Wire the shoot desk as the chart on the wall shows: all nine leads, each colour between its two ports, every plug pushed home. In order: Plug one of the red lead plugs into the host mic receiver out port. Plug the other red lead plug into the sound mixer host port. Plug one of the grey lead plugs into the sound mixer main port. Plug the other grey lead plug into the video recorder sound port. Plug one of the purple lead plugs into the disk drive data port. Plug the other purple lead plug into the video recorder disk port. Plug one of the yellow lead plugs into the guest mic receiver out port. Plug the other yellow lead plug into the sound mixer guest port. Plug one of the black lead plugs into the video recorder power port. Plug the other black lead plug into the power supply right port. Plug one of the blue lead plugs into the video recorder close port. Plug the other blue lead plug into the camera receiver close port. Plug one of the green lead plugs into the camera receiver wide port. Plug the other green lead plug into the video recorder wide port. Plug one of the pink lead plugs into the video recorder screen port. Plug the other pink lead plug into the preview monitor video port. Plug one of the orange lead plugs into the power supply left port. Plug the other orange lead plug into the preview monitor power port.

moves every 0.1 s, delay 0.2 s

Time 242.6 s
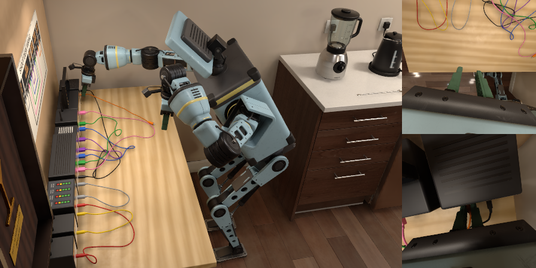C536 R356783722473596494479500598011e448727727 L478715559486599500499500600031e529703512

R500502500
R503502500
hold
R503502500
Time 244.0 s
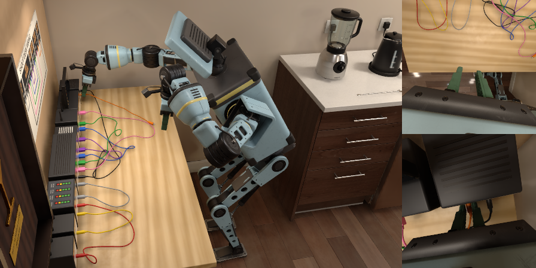C536 R356783721470595494479500598022e449727732 L478715559486599500499500600031e529703512

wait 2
R500499500
R504491499500498499500
R509481497500495499500
R517474493500490500500
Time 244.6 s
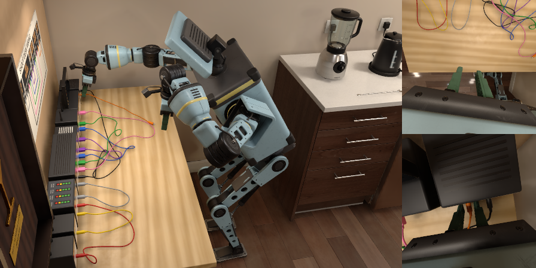C536 R356783721471595494479500598023e449727732 L478715559486599500499500600031e529703512

R524472487500484500503
R531479482500478500500
R536490478499473500500
R541498475499469500500e518500530
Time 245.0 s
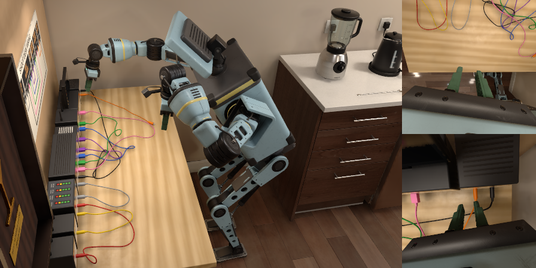C536 R366771716473595488457499590023e454721747 L478715559486599500499500600031e529703512

R545500473499466500500e519499527
R548500472499465500500
R549500472499465500500
R549502472499464499500
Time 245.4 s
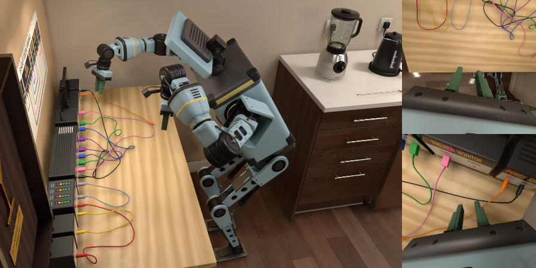C536 R383770707480595477424499565026e460721756 L478715559486599500499500600031e529703512

R549501472499464499500
R549501472498464500500e507501508
R549501473498464500500e503501504
R549500473499464499500e500501500
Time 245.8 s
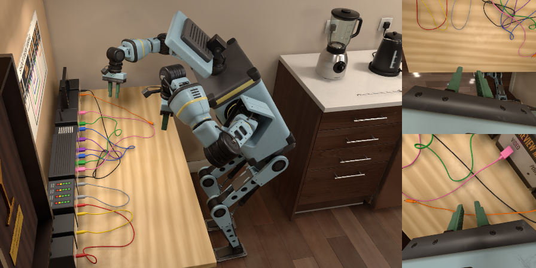C536 R404770696494595469402500518026e465723763 L478715559486599500499500600031e529703512

R549500474499464499500e498502498
R548499474498465499500e495500494
R549502475499465498500e493500492
R545501476499467499500
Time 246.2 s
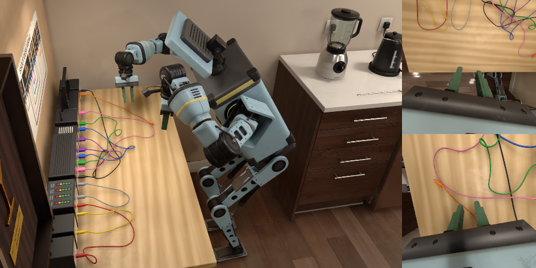C536 R425770686511594469406499466026e466723764 L478715559486599500499500600031e529703512

R541504479499470499500
R534511483499476499500
R528519486500482499500
R520523490500488499500
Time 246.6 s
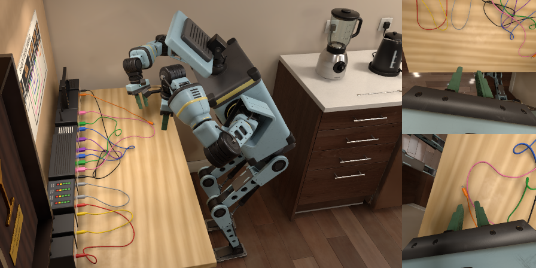C536 R444772676525594476432500427026e463723760 L478715559486599500499500600031e529703512

R513522493500493499500
R507514496
hold
hold
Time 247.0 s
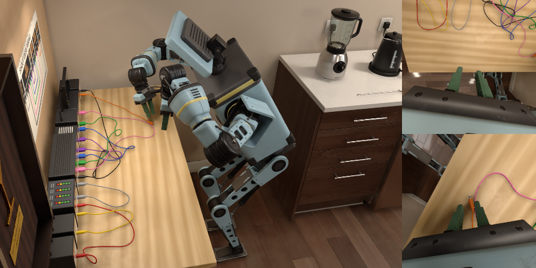C536 R453781672530594481445501417026e460728756 L478715559486599500499500600031e529703512

R498508500500499500495
R497516500500498500500e498504497
R498518500500498500500
R499514500
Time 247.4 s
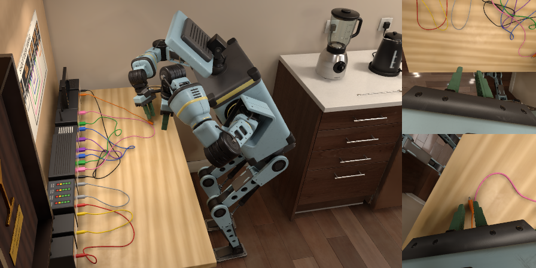C536 R452784672530594481446501416021e460729756 L478715559486599500499500600031e529703512

R500512500
R500511500
R500507500
hold
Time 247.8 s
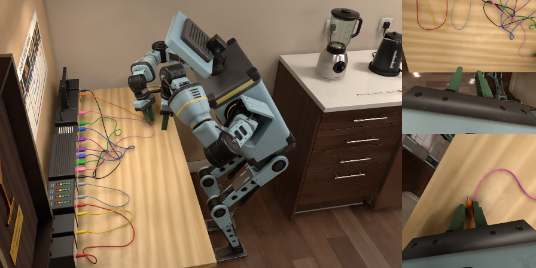C536 R452790672530594482447501415021e459731755 L478715559486599500499500600031e529703512

hold
R500500500500500500492
hold
R501500501
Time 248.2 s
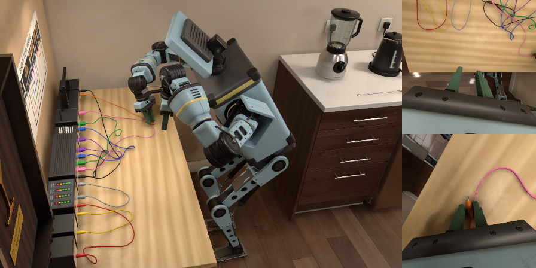C536 R452791672530594482447501416018e459732755 L478715559486599500499500600031e529703512

R504500505
R506500510
R505502508
R502505503
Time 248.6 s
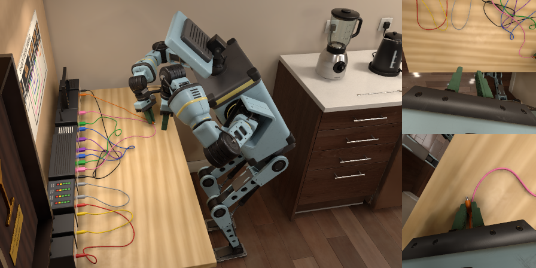C536 R453791674530594482447501415013e460732756 L478715559486599500499500600031e529703512

hold
R501504501500500500500
R501504501500500500487
hold
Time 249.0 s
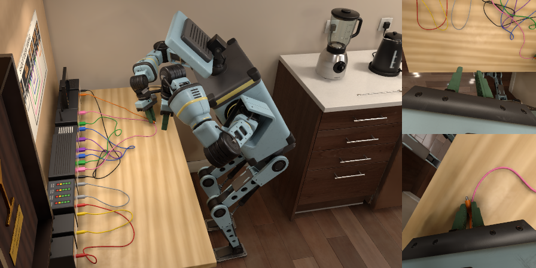C536 R453791675529594481446500416013e461732758 L478715559486599500499500600031e529703512

R501504501
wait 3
R499491502501502499500
R495476502501506499500
R490462502500510500500e503481505
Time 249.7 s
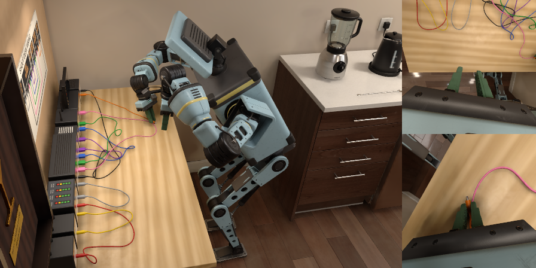C536 R453791675529594481446499416011e462732758 L478715559486599500499500600031e529703512

R485457503500514500500
R477465505500520500500
R469479508500526500500
R462491510500531500500
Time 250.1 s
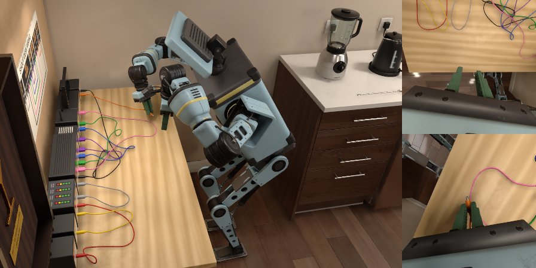C536 R449777676526594477435500424011e463726760 L478715559486599500499500600031e529703512

R456497511500534500500e503496503
R453499511500536500500e502495502
R453498512501537501500
R453498513501537501500
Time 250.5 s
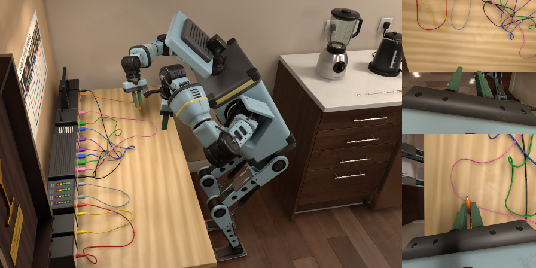C536 R433771680514594468408500460011e465724763 L478715559486599500499500600031e529703512

R453499514500537500500
R452499514500537500500
R452499514501538500500e492495490
R453499514501538501500e491492488
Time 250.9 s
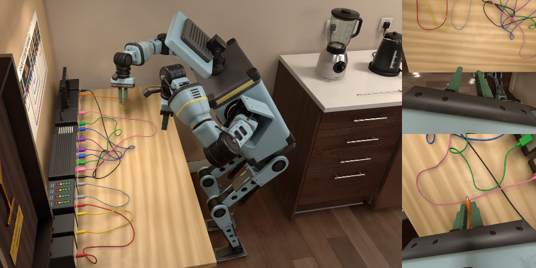C536 R413771685496594466401501514011e464723762 L478715559486599500499500600031e529703512

R453498515501537501500
R454498515500536501500
R455500515500536500500
R459504514501532500500
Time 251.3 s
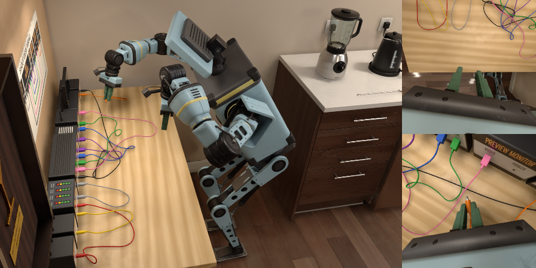C536 R392770691478594474424500565011e460721757 L478715559486599500499500600031e529703512

R466508512501527500500
R474514509501520501500e489503481
R480519507500514501500e492503485
R486520505500509501500
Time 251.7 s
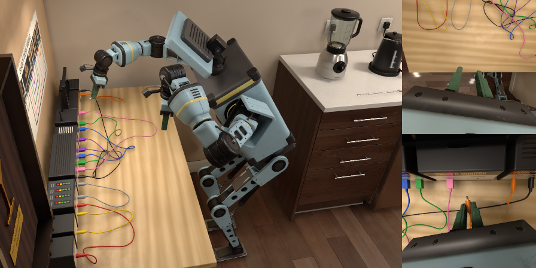C536 R374771696469594487462501593011e455721747 L478715559486599500499500600031e529703512

R490519503500505500500
R495514501
R498504500500501500500
hold
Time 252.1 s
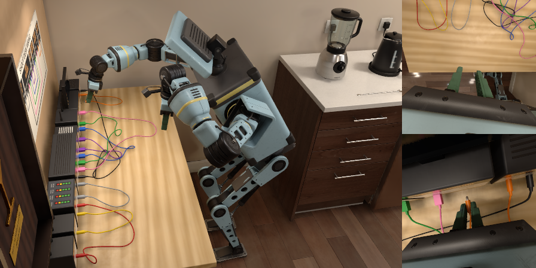C536 R367780699467594492478500597011e452724741 L478715559486599500499500600031e529703512

hold
hold
R498502500
R497503501500500501500
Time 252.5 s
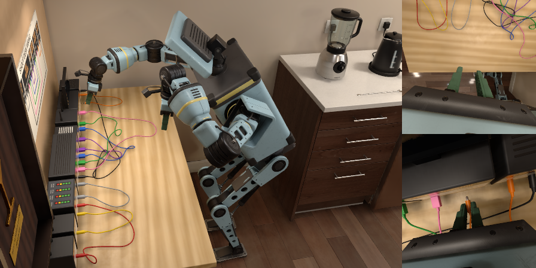C536 R367781698467594492478500598011e452724741 L478715559486599500499500600031e529703512

R496504501
R496504501500501501500
R495503499
R495501499
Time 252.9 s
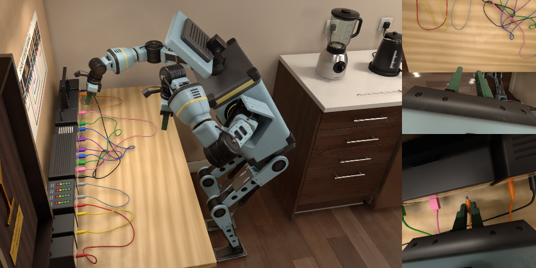C536 R366782699466594493478500598011e451725740 L478715559486599500499500600031e529703512

R495501499
R495501499
R495501499
R495500499
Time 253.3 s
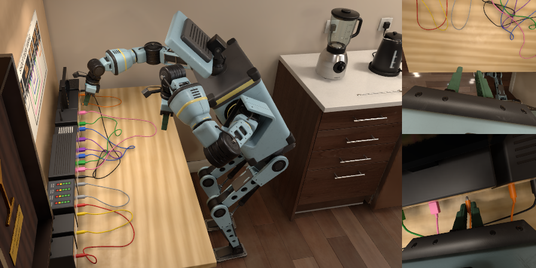C536 R363783698466594493479500598011e450726737 L478715559486599500499500600031e529703512

R494500499
R494500499
R493500499
R492500499
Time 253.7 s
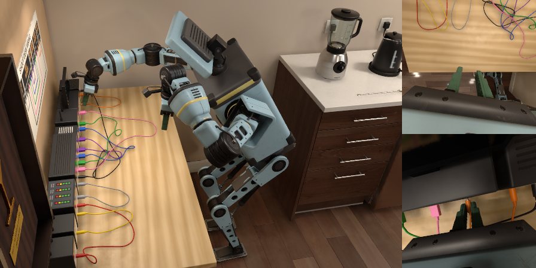C536 R362783698467594493479500598011e450726734 L478715559486599500499500600031e529703512

R491500499
R491500499
R490500499
R489500499
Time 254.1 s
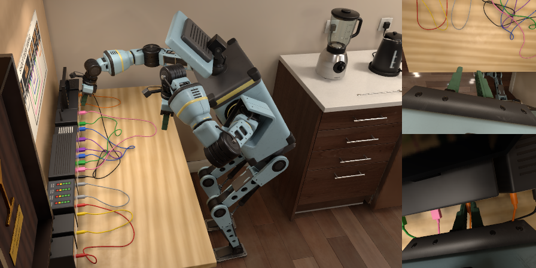C536 R361783698467594493479500598011e449726732 L478715559486599500499500600031e529703512

R489500499
R489500499
hold
hold
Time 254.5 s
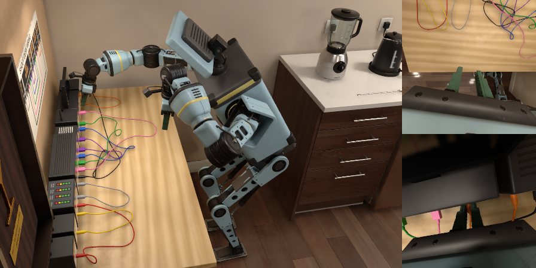C536 R360783698469595493479500598011e448727730 L478715559486599500499500600031e529703512

R495500500
R500500501
R501500501
hold
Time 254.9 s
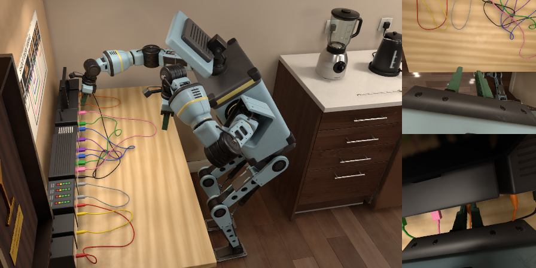C536 R360783697467594493479500598011e449726732 L478715559486599500499500600031e529703512

hold
hold
R501499500500500500514
R501499501500500500512
hold
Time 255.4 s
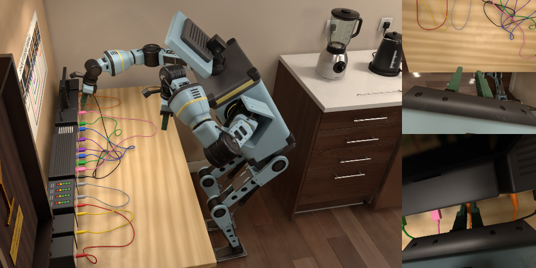C536 R360783697466594493479500598011e449726733 L478715559486599500499500600031e529703512

hold
R500501499
hold
R501498500
R503487500
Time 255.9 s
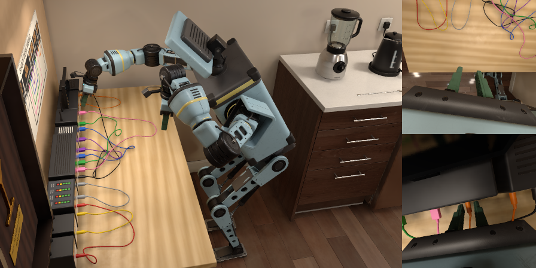C536 R361783698466594493479500598023e449726734 L478715559486599500499500600031e529703512

R508474500
R518461500501499499500e509477518
R528453501501498498500e511474523
R540454501501497497500e517476529
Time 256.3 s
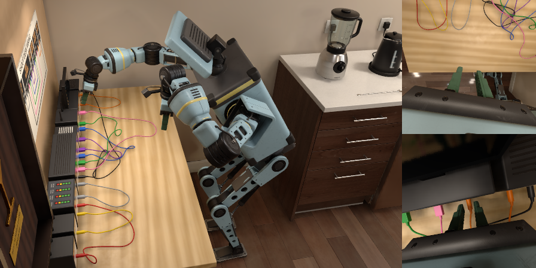C536 R362777698466594493479500598023e450724736 L478715559486599500499500600031e529703512

R550460501500496496500e520479533
R555463501500496495500
R557464500501496495500
R557465500502496495500
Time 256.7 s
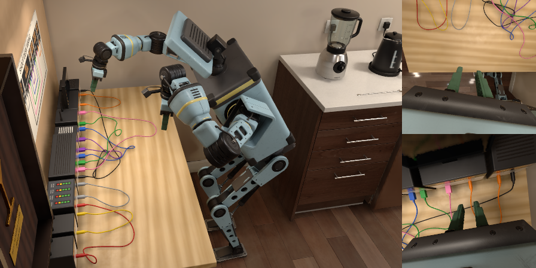C536 R378758698469595492475500597023e457713749 L478715559486599500499500600031e529703512

R556464500501496495500
R556464501501496495500e519485517
R557464501501495495500e519484515
R557464500502495495500e517485512
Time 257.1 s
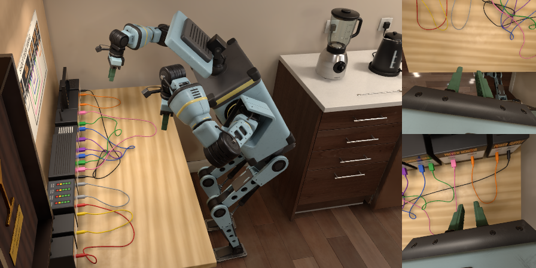C536 R402743699475596492469500595023e465708760 L478715559486599500499500600031e529703512

R556464500502496495500
R554466500501496495500
R552467501501496495500
R541474501501497496500
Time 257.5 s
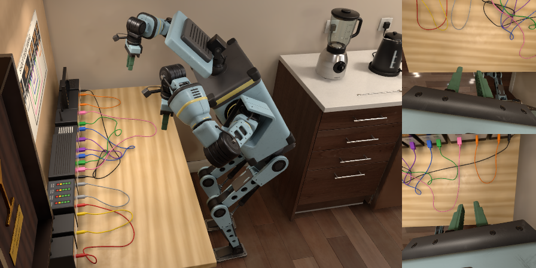C536 R427727700481598493463499593023e472702766 L478715559486599500499500600031e529703512

R527482500501498497500
R513491500
hold
R501500500
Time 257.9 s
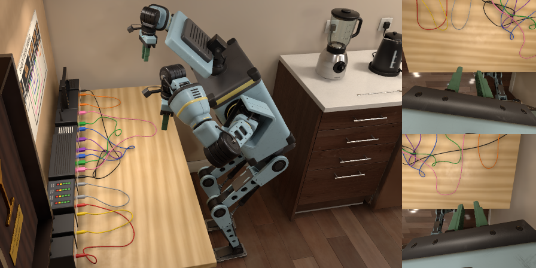C536 R444716701485599494459500591023e476698768 L478715559486599500499500600031e529703512

hold
hold
hold
hold
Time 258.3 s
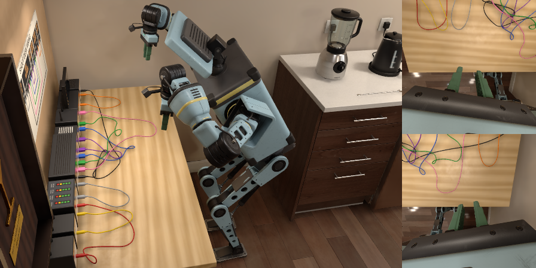C536 R445715701486599494458500591023e476698768 L478715559486599500499500600031e529703512

hold
hold
hold
hold
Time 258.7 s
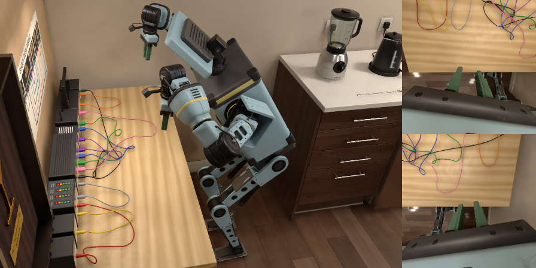C536 R445715701487599494458500591023e476698768 L478715559486599500499500600031e529703512

hold
hold
hold
hold
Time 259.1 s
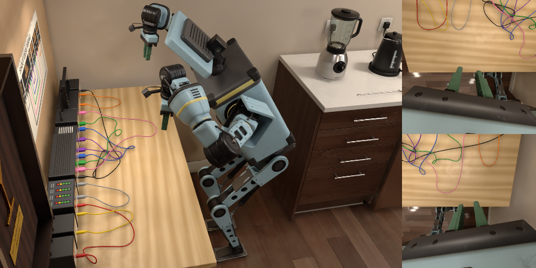C536 R445715701487599494458500591023e476698768 L478715559486599500499500600031e529703512

done
